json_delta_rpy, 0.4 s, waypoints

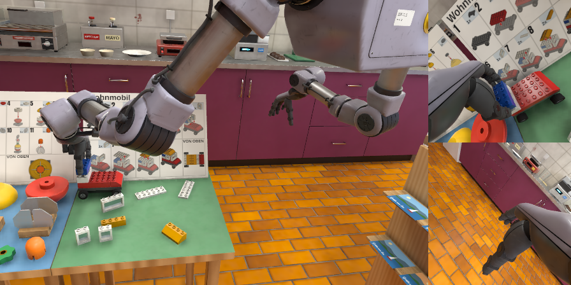R 491 -317 148, 0 0 -100, 100 0 0, 96, tips 15 -12 123, 26 105 124, 5 106 125, -16 106 122, -40 102 103. L 507 469 98, 0 0 -100, -93 36 0, 57, tips 14 -11 125, 24 -83 126, 5 -83 125, -12 -42 56, -28 -39 51. Base. Camera -393 585 597, 76 -49 -43, -52 -85 7

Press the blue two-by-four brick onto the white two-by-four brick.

{"right": {"position": {"x": 0.0, "y": 0.2, "z": 0.0}}, "left": {"position": {"x": 0.0, "y": -0.8, "z": -5.6}, "rotation": {"roll": 0.0, "pitch": 0.0, "yaw": -0.2}, "grip": 0.44, "thumb": {"thumb_x": 6.0, "thumb_y": -41.0, "thumb_z": -11.0}, "index": {"index_x": -1.9, "index_y": 21.3, "index_z": -3.0}, "middle": {"middle_x": 0.0, "middle_y": 21.5, "middle_z": -5.2}, "ring": {"ring_x": 0.0, "ring_y": -1.0, "ring_z": 0.0}, "little": {"little_x": 0.0, "little_y": -1.0, "little_z": -1.0}}}
